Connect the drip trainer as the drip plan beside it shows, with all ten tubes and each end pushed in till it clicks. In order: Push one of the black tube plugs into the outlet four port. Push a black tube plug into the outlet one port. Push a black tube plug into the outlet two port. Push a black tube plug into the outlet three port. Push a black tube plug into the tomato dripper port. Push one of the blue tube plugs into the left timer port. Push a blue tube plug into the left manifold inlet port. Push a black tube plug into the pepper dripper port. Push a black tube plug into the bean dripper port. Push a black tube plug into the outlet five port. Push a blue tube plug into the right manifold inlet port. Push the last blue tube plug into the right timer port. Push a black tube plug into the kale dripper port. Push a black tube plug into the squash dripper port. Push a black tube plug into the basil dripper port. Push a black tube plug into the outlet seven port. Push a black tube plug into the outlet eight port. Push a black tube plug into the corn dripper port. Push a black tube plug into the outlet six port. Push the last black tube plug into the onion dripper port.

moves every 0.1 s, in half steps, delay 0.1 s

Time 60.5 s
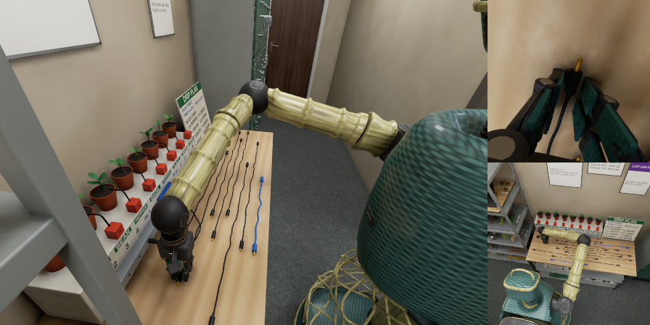C534 R461655340500600500401500513023e514557440

hold
R500500500
hold
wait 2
R500480500
R500456497500502500500e505480504
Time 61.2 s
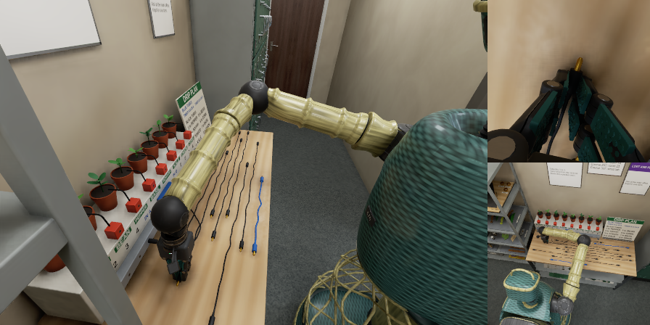C534 R461655340500600500401500513013e514556440

R499428493500510500500e508468504
R496418488500522500500e508458494
R492436476500540500500e504462479
R490468467499554498500e499474466
R489488466502558499500e495484461
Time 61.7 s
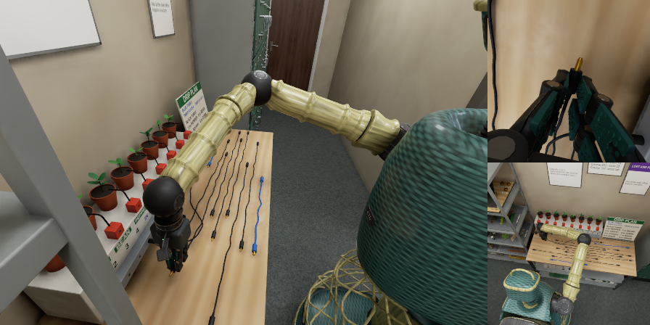C534 R460638336500600500406500535013e515547437

R487492467500560500500e494486459
R489494466500560500500e495486461
R490494465500560500500e497486460
R489496466498560501500e497486460
R489494466498560501500e498486461
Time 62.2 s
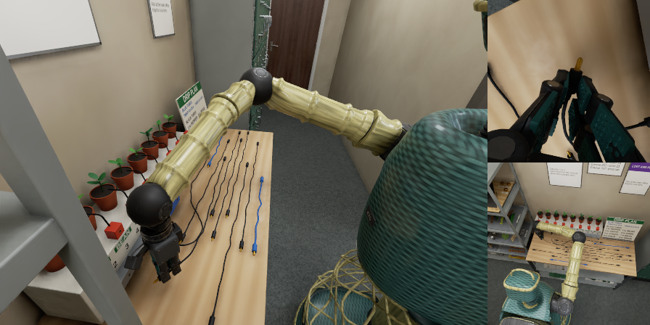C534 R457636328500600500436500577013e514544428

R487494467500560500500e498488458
R489494466500560500500e498488458
R489496466501558502500e498490458
R484500469501556502500e498494458
R467516477500546500500
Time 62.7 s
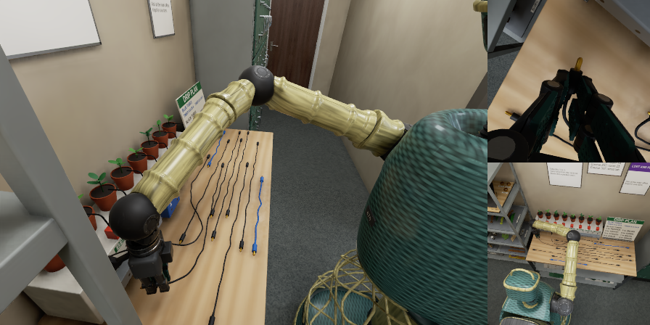C534 R454635318500600500487500599013e514541417

R452530487498532501500
R455532494498516501500
R468522502
R484510502
hold
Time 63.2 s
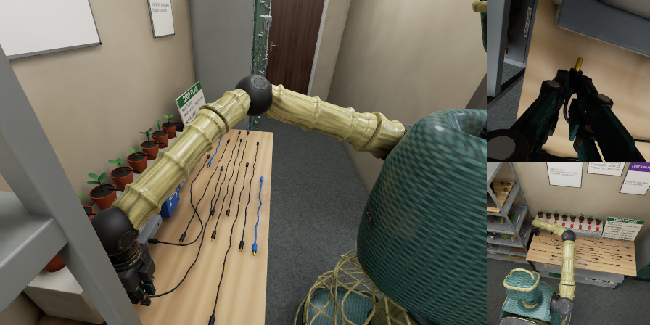C534 R444641315500600500513500599013e511546408

hold
hold
R495502496
R487506493
R484506492e495518491
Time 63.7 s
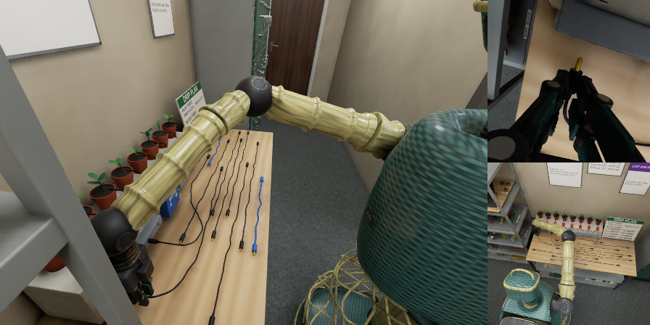C534 R443641315500600500513500599013e511547407

R485502497500502500500
R486500501
R486500501
R483500501
R480500503
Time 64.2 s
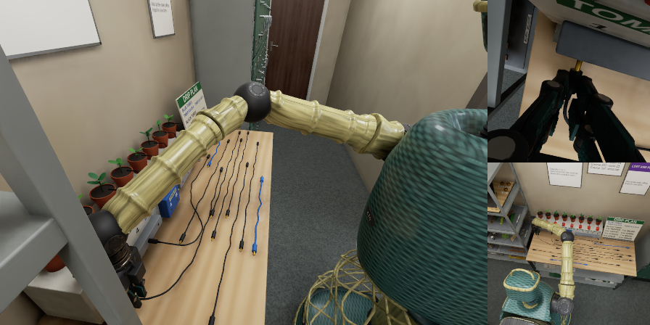C534 R438642315500600500514500599013e510550405

R475500504
R474502502
R477502503
hold
R494502502
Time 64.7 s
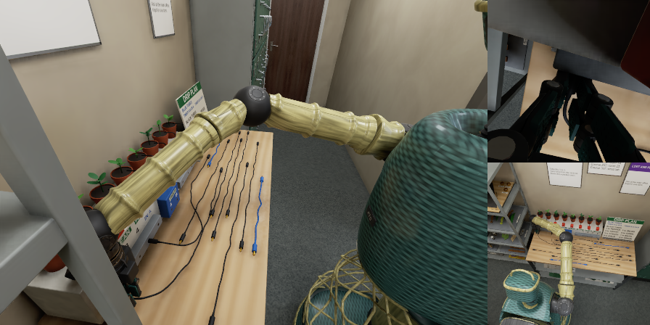C534 R435642315502600500514500599013e510552403

R503502500
R504502499
hold
R503500500
hold
R503500500500500500515
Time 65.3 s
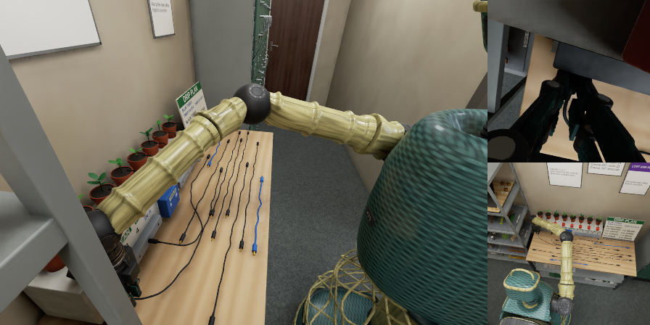C534 R435642315499600500514500599013e510551404

hold
hold
hold
R503496500e497506502
R510480503502498499500
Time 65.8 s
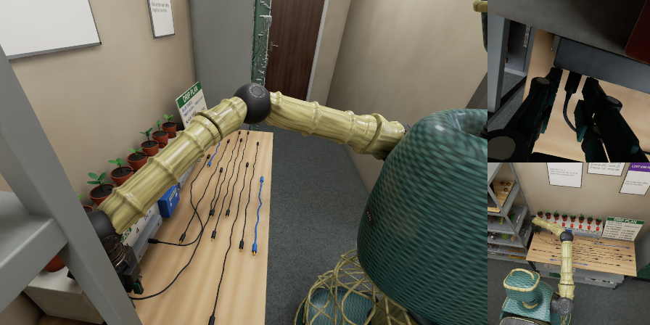C534 R436642315499600500514500599028e510550404

R521464507500492500506
R536460530500476500500
R550468555500460500508e514466580
R555484574499448498500e515480600
R557496583500440497506e517488603
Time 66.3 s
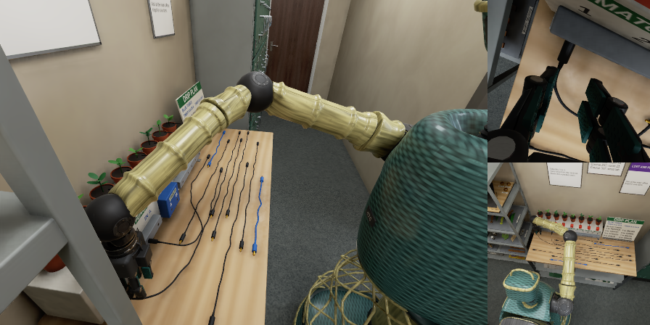C534 R445634323499600500491500600039e513543420

R556500585502436499500e521490602
R559502586502436499505e526492602
R559504586500438497500e527500600
R558504587500438497506e532502599
R558504587502438499500e535504597
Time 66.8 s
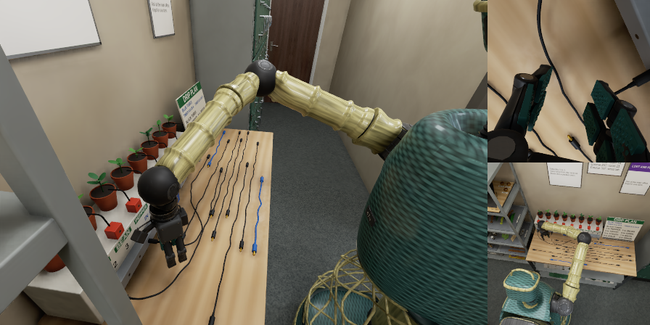C534 R459635344499600500442500582050e519541442

R556502585502438499505e538506595
R558502584500438497500e541508592
R557504583500438497504e544510590
R550512575502444499500e540514578
R541524562502456499500e532518561
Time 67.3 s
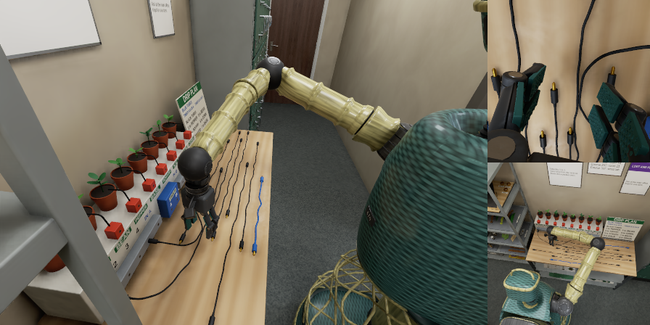C534 R475635367499600500407500536066e530542468

R524532537502474499500e516520533
R508532514502490499500
R501522502
hold
R502500499500500500500
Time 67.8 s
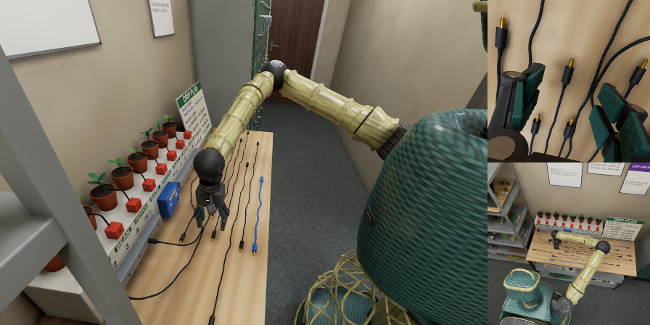C534 R480643375500600500401500515066e534546476

hold
R500498500
hold
hold
R500498500
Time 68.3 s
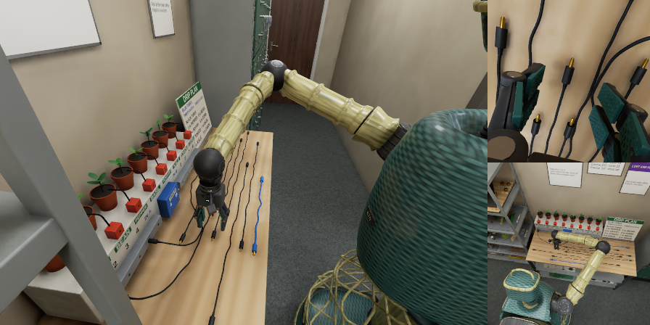C534 R481642375500600500401500515066e534546476

hold
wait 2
R501514504500498500460
R503530508500498500460
R505538509500498500460e498522507
R503538510500498500476e499526511
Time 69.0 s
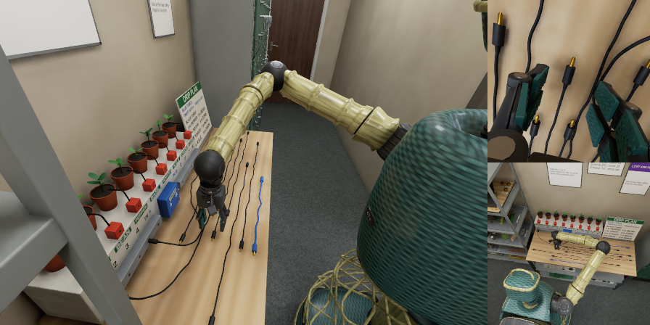C534 R481646377500600500401500514034e534549477

R503534508
R501526502
R502520499
R500516500
R500510500
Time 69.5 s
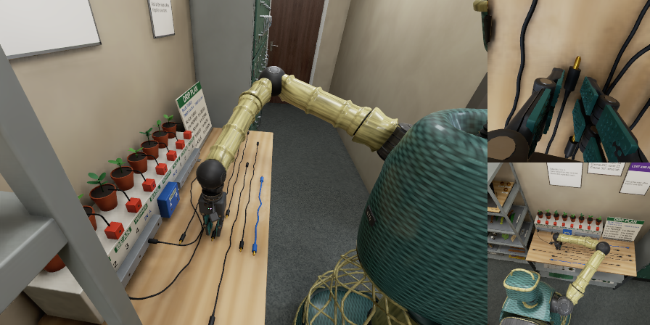C534 R481654378500600500401500513024e533552477

hold
hold
R502500499500500500477
R500500500
hold
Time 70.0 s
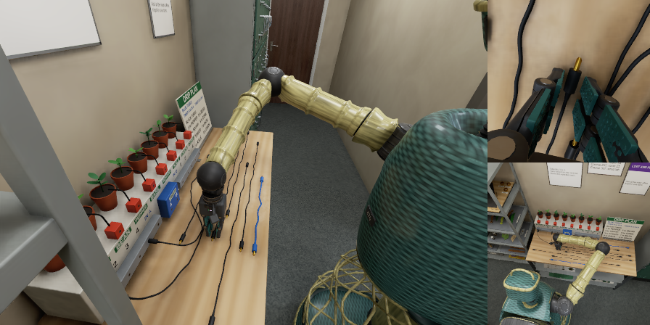C534 R482655378500600500401500513013e533553477

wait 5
R502500499
hold
hold
hold
R500478500
R499454498e511480507
